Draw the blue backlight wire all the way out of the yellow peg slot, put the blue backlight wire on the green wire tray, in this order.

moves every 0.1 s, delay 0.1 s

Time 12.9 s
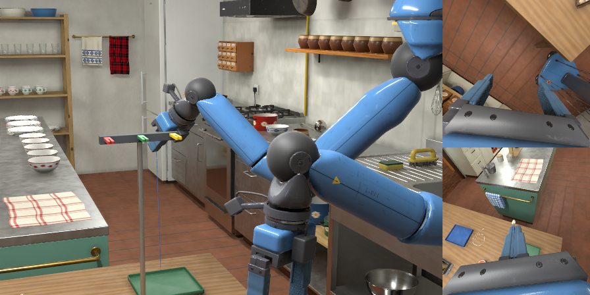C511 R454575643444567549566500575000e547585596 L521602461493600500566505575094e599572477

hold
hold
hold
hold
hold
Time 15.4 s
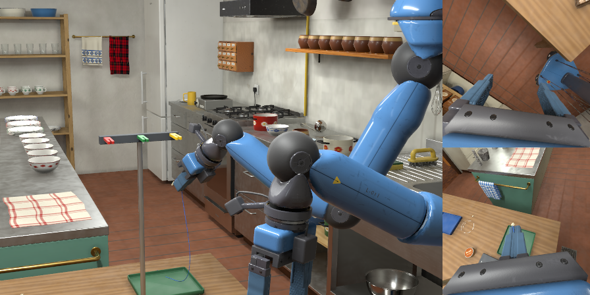C511 R471602634445568549566500575000e571601588 L521602461493600500566505575094e599572477

R480530479
R475529485
R472529492
R471529500499500499500
R472529508498499499500
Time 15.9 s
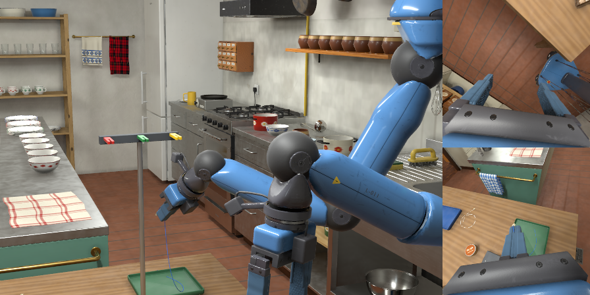C511 R459619624446568549566499575000e567599584 L521602461493600500566505575094e599572477

R476529515498499499500
R483529522497500497500
R491529526495500495500
R501530527494500494500
R512530526494500494500
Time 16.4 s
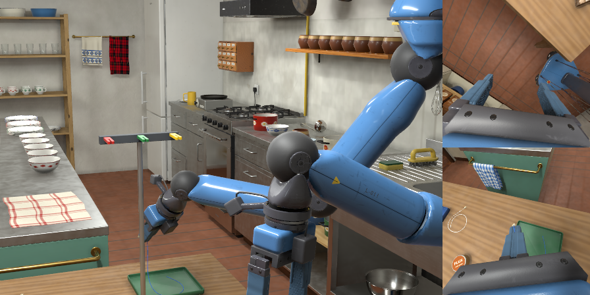C511 R448636633450574545566500575000e556592589 L521602461493600500566505575094e599572477

R521530519494500494500
R527530510495500494500
R529530499495500494500
R528530489494500494500
R521527484495500494500
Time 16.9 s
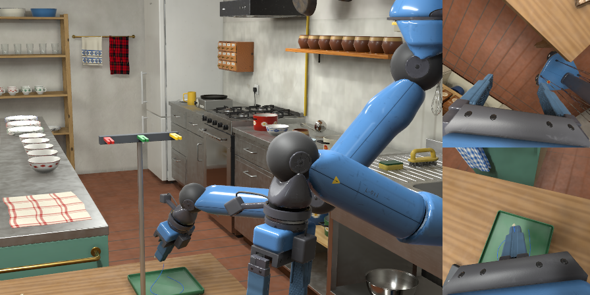C511 R459653641459583537566500575000e558593594 L521602462493600500566505575094e599572477

R514523482496500495500
R508517484497500496500
R505511489498500497500
R503505495
hold
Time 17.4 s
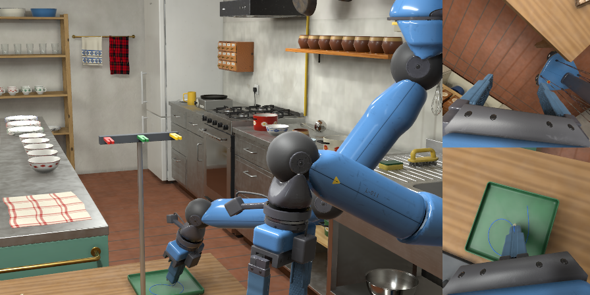C511 R466664632466589531566499575000e561595592 L521602461493600500566505575094e599572477

hold
hold
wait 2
R500500500500500500534
hold
R500499500
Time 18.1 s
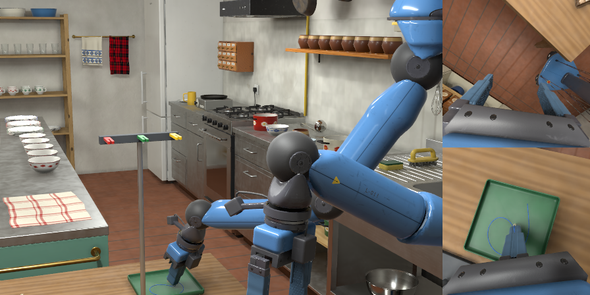C511 R467665632466589530566499575000e561595592 L521602461493600500566505575094e599572477

hold
hold
hold
R502496498499500500500
R504489496498500499500
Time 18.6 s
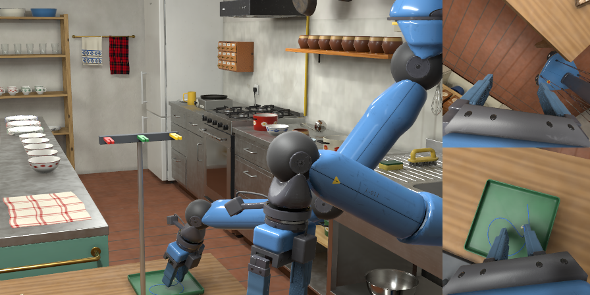C511 R467665632466589530566499575034e561595592 L521602461493600500566505575094e599572477

R507481494
R510473492498499498500
R512468490500499500516
R512465489503500504500
R513464489505500506534
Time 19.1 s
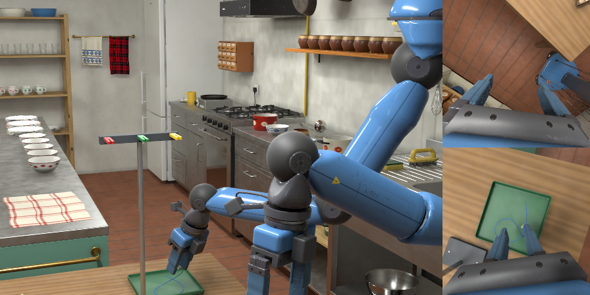C511 R471653628467590528566500575034e567599590 L521602462493600500566505575094e598572477

R512463489507500508500
R510469491507500507532
R507477494505500505500
R504486497503500503500
hold
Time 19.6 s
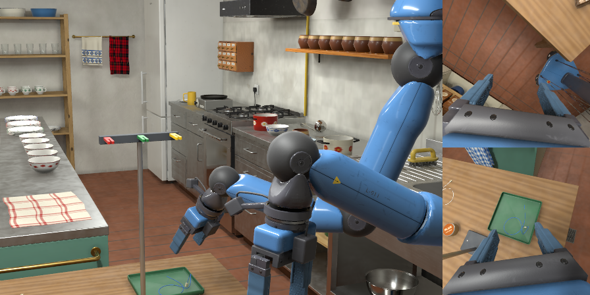C511 R477635623457582537565500576075e578604584 L521602461493600500566505575094e598572477

hold
hold
hold
hold
hold
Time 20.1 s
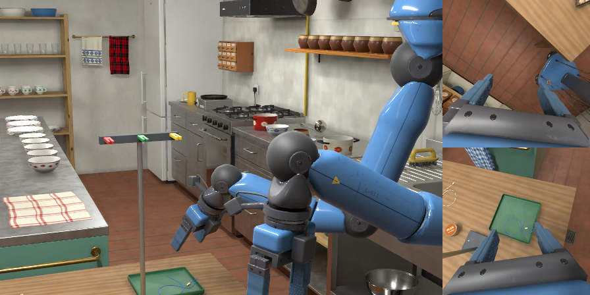C511 R477634623456581538565500576075e579604584 L521602462493600500566505575094e599572477

hold
hold
hold
hold
hold
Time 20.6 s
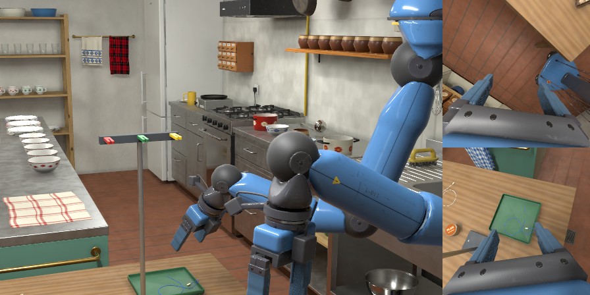C511 R477634623456581538565500576075e579604584 L521602461493600500566505575094e599572477

hold
hold
hold
hold
hold
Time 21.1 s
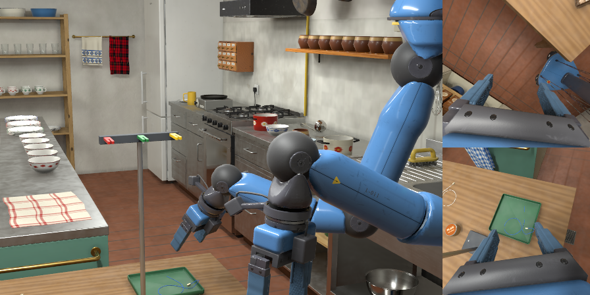C511 R477634623456581538565500576075e579604584 L521602461493600500566505575094e599572477

hold
